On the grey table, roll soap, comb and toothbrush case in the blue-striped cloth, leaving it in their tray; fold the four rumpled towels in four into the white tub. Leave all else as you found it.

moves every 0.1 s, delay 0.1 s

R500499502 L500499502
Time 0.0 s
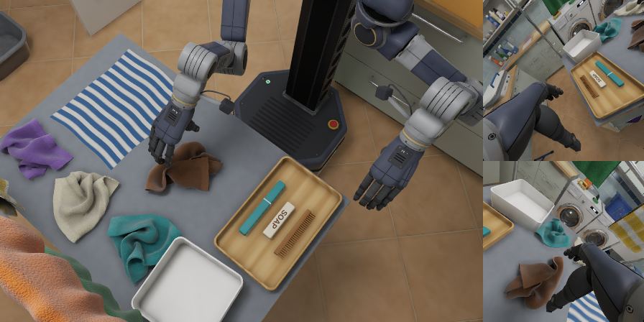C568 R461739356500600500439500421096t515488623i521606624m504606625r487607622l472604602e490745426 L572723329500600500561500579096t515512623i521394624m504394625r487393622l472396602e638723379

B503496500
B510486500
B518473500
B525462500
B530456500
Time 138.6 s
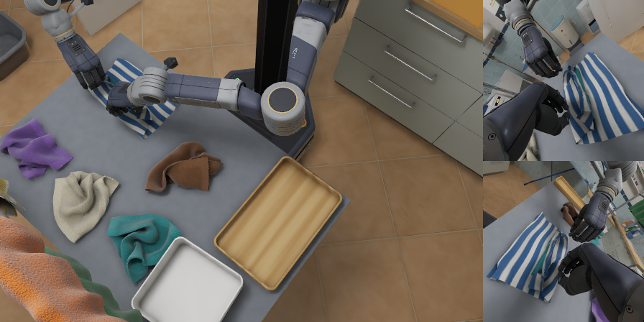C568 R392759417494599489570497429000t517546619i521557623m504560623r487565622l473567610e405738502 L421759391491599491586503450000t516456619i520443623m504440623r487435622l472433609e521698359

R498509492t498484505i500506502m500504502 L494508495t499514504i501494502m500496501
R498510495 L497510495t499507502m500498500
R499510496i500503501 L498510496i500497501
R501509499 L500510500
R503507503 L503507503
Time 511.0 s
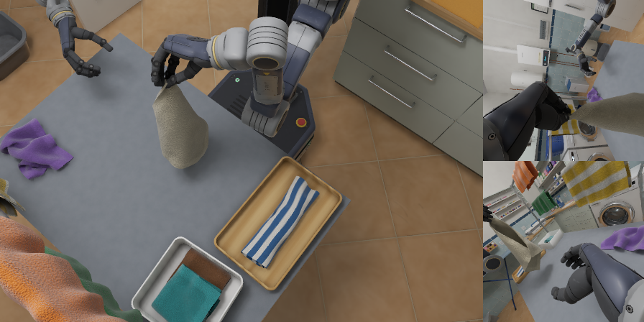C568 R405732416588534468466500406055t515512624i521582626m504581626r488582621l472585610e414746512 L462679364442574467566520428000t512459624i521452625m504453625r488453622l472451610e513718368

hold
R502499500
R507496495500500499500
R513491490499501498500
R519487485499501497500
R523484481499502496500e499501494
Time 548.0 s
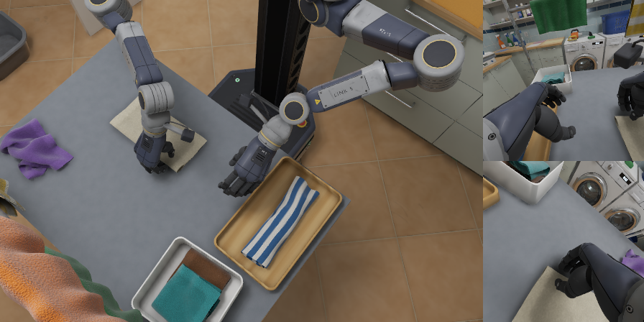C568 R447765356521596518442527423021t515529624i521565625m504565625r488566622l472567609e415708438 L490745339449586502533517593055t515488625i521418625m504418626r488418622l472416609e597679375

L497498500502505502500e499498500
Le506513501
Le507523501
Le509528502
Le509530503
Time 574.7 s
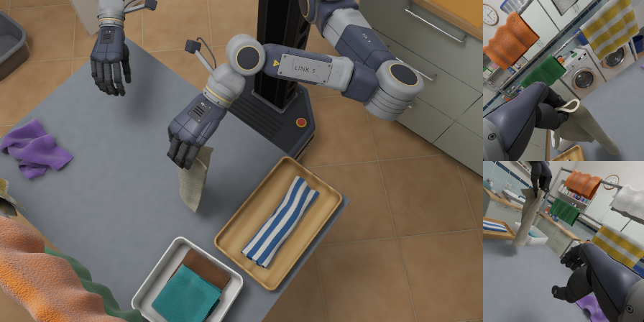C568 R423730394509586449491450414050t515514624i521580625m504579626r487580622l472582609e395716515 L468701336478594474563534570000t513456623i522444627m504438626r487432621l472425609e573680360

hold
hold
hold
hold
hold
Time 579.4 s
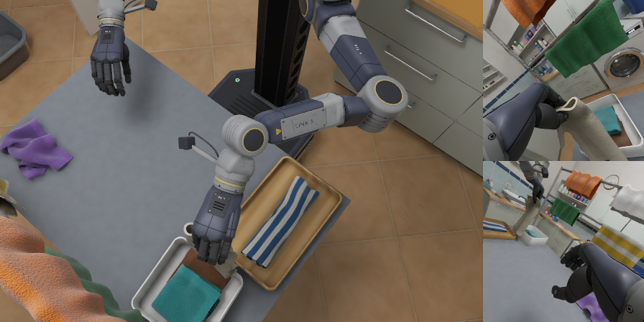C568 R423730393508586449491450414050t515514624i521580625m504579626r487580622l472582609e395716515 L480709288487592463533539586000t512456623i522445627m504437626r487432621l472425609e568690358

L492510487498506501500
L491509487498506501500e495506499
L491510488498506501500
L491510488498506501500
L492511488497506502500
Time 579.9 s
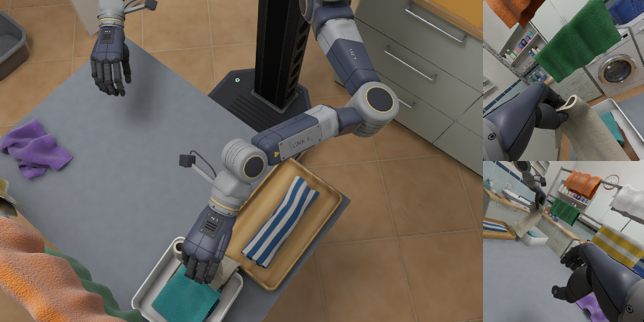C568 R423730393508586449491450414050t515514624i521580625m504579626r487580622l472582609e395716515 L474715280481591462542542580000t512456623i522445627m504437626r487432621l472425609e565694357

L492511488497506502500
L492511488498506501500
L492509489498505501500
L493508491498505501500
hold
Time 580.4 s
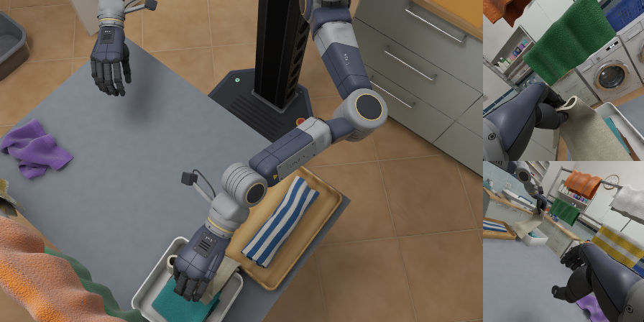C568 R423730393508586449491450414050t515514624i521580625m504579626r487580622l472582609e395716515 L469721273475589461550546574000t512456623i522445627m504437626r487432621l472425609e561699356

L500500499
hold
hold
hold
hold
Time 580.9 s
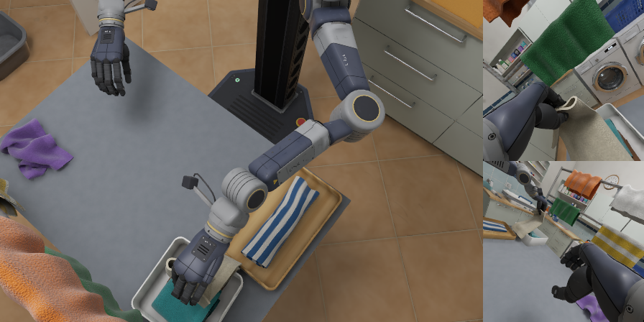C568 R423729393509586449491450414050t515514624i521580625m504579626r487580622l472582609e395716515 L469722272474588461551547572000t512456623i522444627m504437626r487432621l472425609e560700356

L500499502
hold
L500499501
hold
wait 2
L497499497499501501500
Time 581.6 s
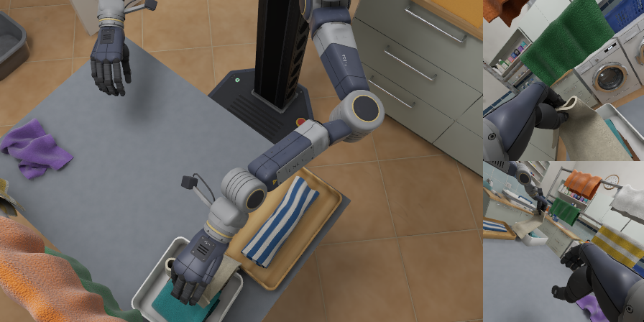C568 R423730393509586449491450414050t515514624i521580625m504579626r487580622l472582609e395716515 L469722272474588461551547572000t512456623i522444627m504437626r487432621l472425609e560700356

L494500492497502502500
L491501490496502503500e489502499
L491501489496502503500e488501499
L490501490496502503500
L491501490496501503500
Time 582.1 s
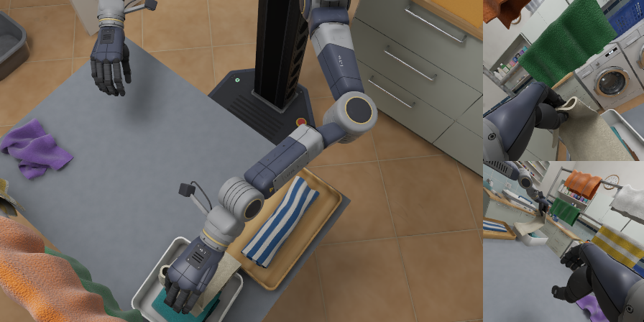C568 R423730393508586449491450414050t515514624i521580625m504579626r487580622l472582609e395716515 L465723267470585458551552569000t512456623i522444627m504437626r487432621l472425609e556701355

L491501489496501503500
L491502489495501504500
L491504490494501504500
L491504490494501504500
L492503491495500504500
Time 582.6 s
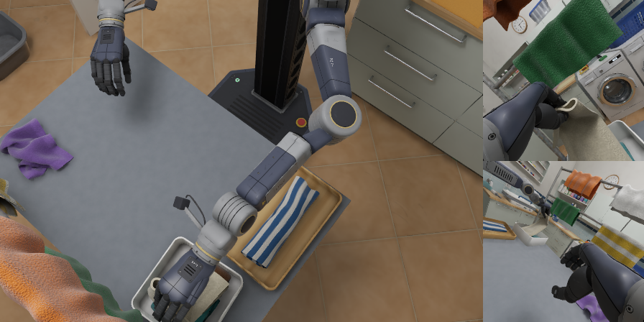C568 R423730393508586449491450414050t515514624i521580625m504579626r487580622l472582609e395716515 L459724261464580452549560563000t512456623i522444627m504437626r487432621l472425609e548704355

L494503493495500504500
L497502496
hold
hold
hold
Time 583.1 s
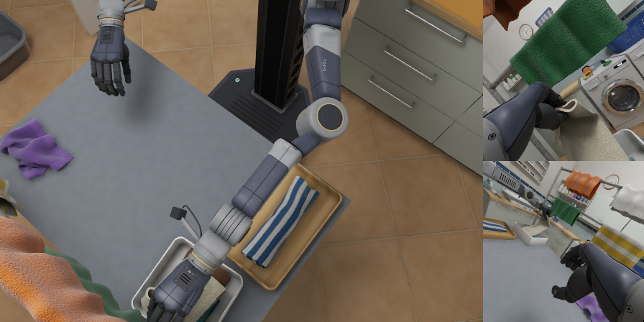C568 R423730393509586449491450414050t515514624i521580625m504579626r487580622l472582609e395716515 L456726256460575447546566559000t512455623i522444627m504437626r487432621l472425609e543706356

hold
hold
L501498503
hold
hold
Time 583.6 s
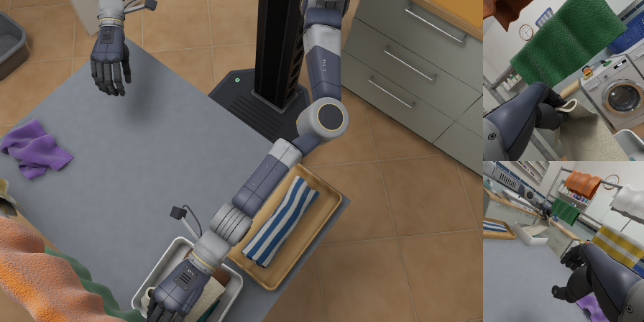C568 R423730393509586449491450414050t515514624i521580625m504579626r487580622l472582609e395716515 L456725257460575447546567559000t512455623i522444627m504437626r487432621l472425609e543706356

hold
L500505502
L500511502
L499514501501500500500
L500515501
L502515504501500499500
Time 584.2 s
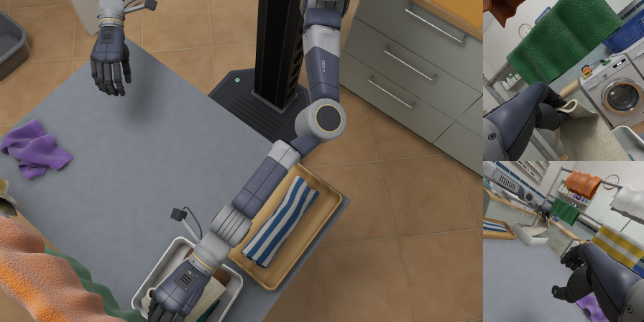C568 R423730393509586449491450414050t515514624i521580625m504579626r487580622l472582609e395716515 L456730256460575448546566559000t512455623i522444627m504437626r487432621l472425609e541708356

L504513506501500498500e504500500
L506511508502500498500
L507509511503500498500
L508510512503500498500
L509508513502500498500
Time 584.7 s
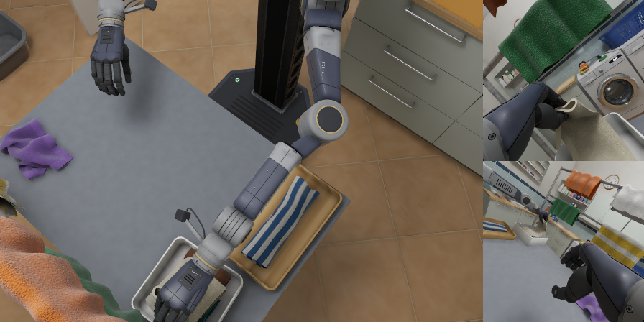C568 R423730393509586449491450414050t515514624i521580625m504579626r487580622l472582609e395716515 L458737259462578450548563561000t512455623i522444627m504437626r487432621l472425609e544709356

L509507513503500498500
L509506513503500498500
L509506513502500498500
L509505513502500499500
L509505512502500499500
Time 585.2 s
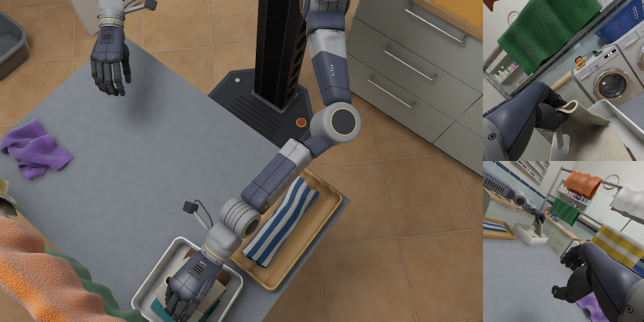C568 R423730393509586449491450414050t515514624i521580625m504579626r487580622l472582609e395716515 L463742265465581454550558564000t512456623i522444627m504437626r487432621l472425609e552714358

L507504511
L504503507501500499500
hold
hold
hold
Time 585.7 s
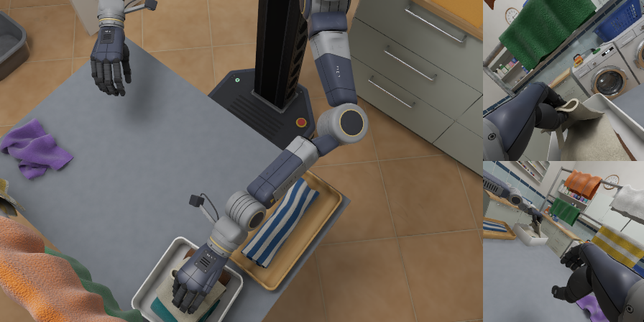C568 R423730393509586449491450414050t515514624i521580625m504579626r487580622l472582609e395716515 L466744269466583456551556566000t512456623i522444627m504437626r487432621l472425609e556717359

hold
hold
hold
L501499500
hold
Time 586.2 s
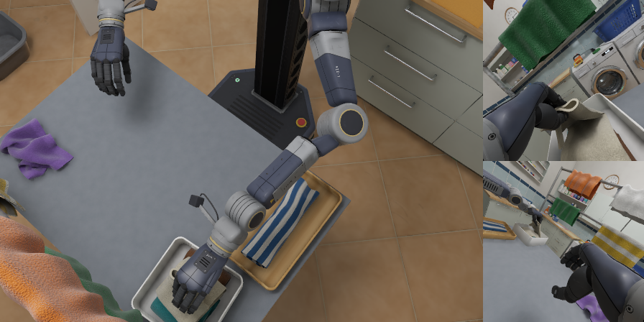C568 R423730393509586449491450414050t515514624i521580625m504579626r487580622l472582609e395716515 L465744269466583456551556566000t512456623i522444627m504437626r487432621l472425609e556717359

L500499501
hold
hold
hold
hold
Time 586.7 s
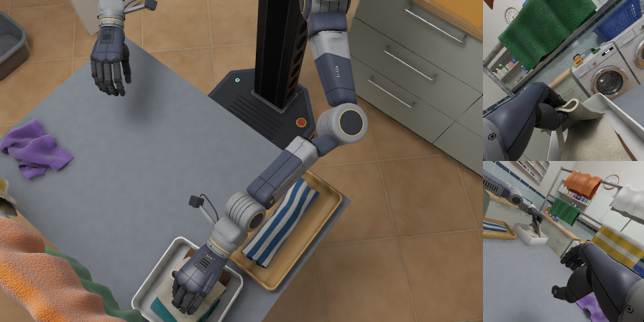C568 R423730393509586449491450414050t515514624i521580625m504579626r487580622l472582609e395716515 L465744268466583456551556566000t512456623i522444627m504437626r487432621l472425609e556717359

hold
hold
L503502504
L505504507
L506506508500500499500
L505506509501500499500
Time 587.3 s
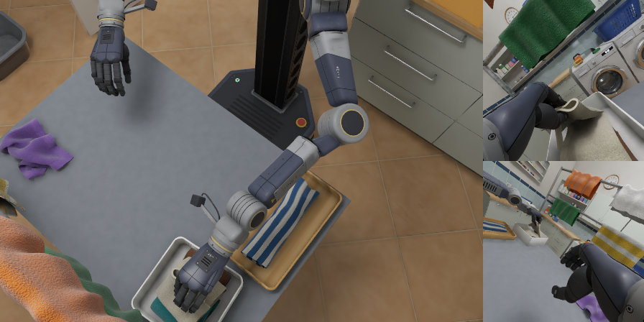C568 R423730393509586449491450414050t515514624i521580625m504579626r487580622l472582609e395716515 L467745269466583456551556566000t512456623i522444627m504437626r487432621l472425609e557718360

L506506508
L505506507501500499500
L504508508
L505508507
L505507507501500500500
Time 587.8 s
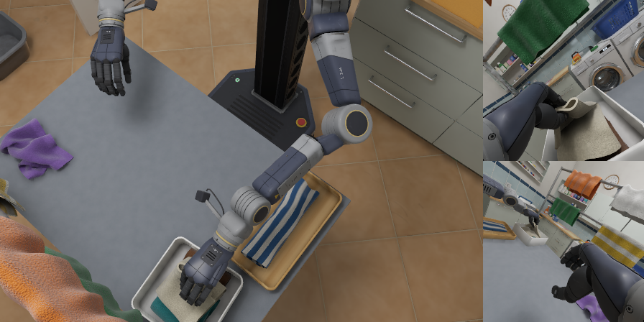C568 R423730393509586449491450414050t515514624i521580625m504579626r487580622l472582609e395716515 L469749273468584457552554567000t512456623i522444627m504437626r487432621l472425609e560722362

L503506506
L502503504
Le501496498
hold
hold
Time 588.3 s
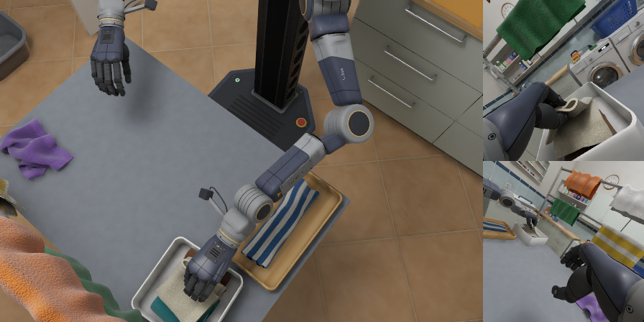C568 R423730393509586449491450414050t515514624i521580625m504579626r487580622l472582609e395716515 L470752275468585458552553567000t512456623i522444627m504437626r487432621l472425609e562724363

hold
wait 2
L502500503499500500500
L504501505498500501500
L505501506498500502500
L505501507497500502500
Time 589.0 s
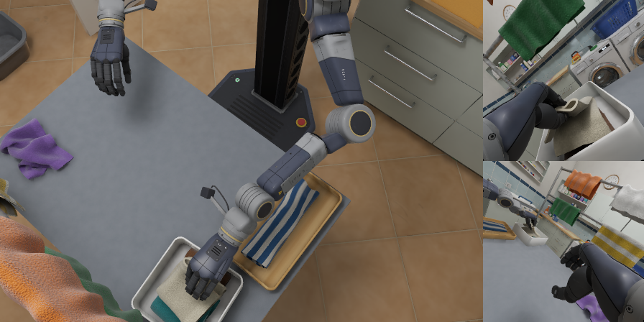C568 R423730393509586449491450414050t515514624i521580625m504579626r487580622l472582609e395716515 L471752276467584456551555566000t512456623i522444627m504437626r487432621l472425609e563725364

L505501506497500502500
L504501506498500502500
hold
hold
L501499501
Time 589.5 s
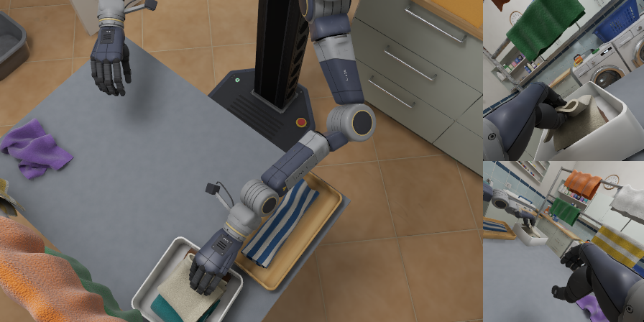C568 R423730393509586449491450414050t515514624i521580625m504579626r487580622l472582609e395716515 L473753278464581453549559564000t512456623i522444627m504437626r487432621l472425609e566731368

hold
Lt506476488i497521491m500507499r500505500l499505501
L500498501t503516501i498495497m500500499r500503500l500508500
L499498500t504529500i498480495m500490498r500494500l500499500
L499498499t505532500i497477495m500487498
L499497499t502518500i499484499m500491500
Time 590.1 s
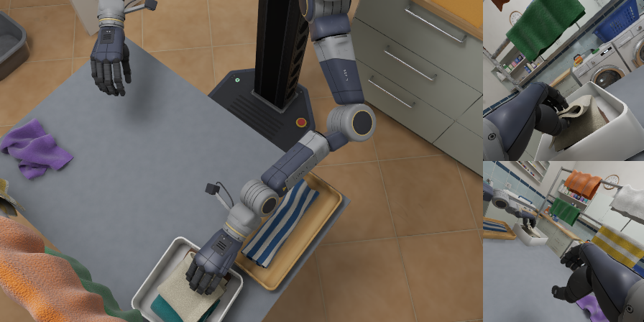C568 R423730393509586449491450414050t515514624i521580625m504579626r487580622l472582609e395716515 L473753278465581454550558564026t516474624i521433624m504433625r487431621l472428609e566731368

L499497499t499501500i500498502m500498500
L499497499t498494501i501504503m500501501
Lt499494501i501505502
L499498500
L499498499t500498500
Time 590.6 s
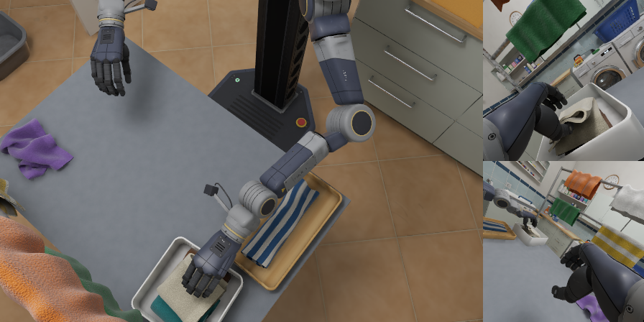C568 R423730393509586449491450414050t515514624i521580625m504579626r487580622l472582609e395716515 L472752277465581454550558564037t515480624i521428626m504428626r487427621l472426609e565730367

L499497499
hold
hold
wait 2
L502498504501500498500
L505498507504500497500
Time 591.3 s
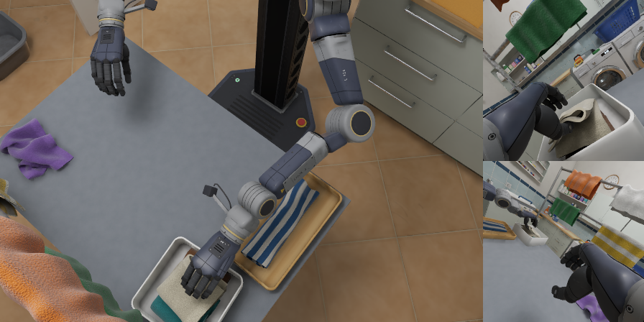C568 R423730393509586449491450414050t515514624i521580625m504579626r487580622l472582609e395716515 L472751277465581453550558564035t516478624i521428626m504428626r487427621l472426609e564729366

L506497509505500497500
L506497509505500496500
L506497509505500496500
L505495509505501496500
L505493510505501496500
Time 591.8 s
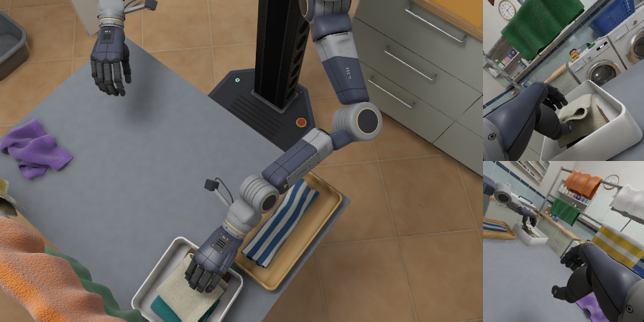C568 R423730393509586449491450414050t515514624i521580625m504579626r487580622l472582609e395716515 L475750281470587460553550569035t516478624i521428626m504428626r487427621l472425609e568725365

L504490510505500496500
L503488510505500496500e502484494
L500485510505500496500e499483493
L497484511504500497500e497484493
L491483513504500497500e493486493
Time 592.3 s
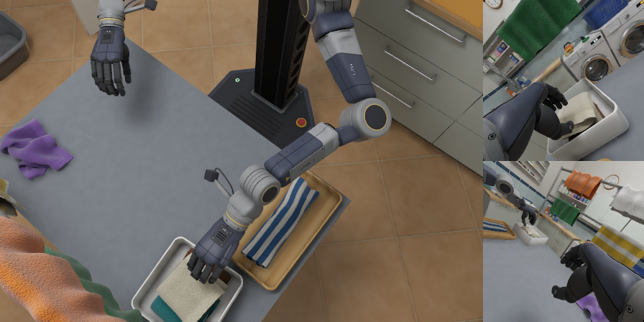C568 R423729393509586449491450414050t515514624i521580625m504579626r487580622l472582609e395716515 L476745286477592469557539573035t515478624i521428626m504428626r487427621l472425609e570717363

L487481515504500497500e491486493
L484478517503500497500
L483478518504500497500
L484479518504500497500
L486481516503500497500
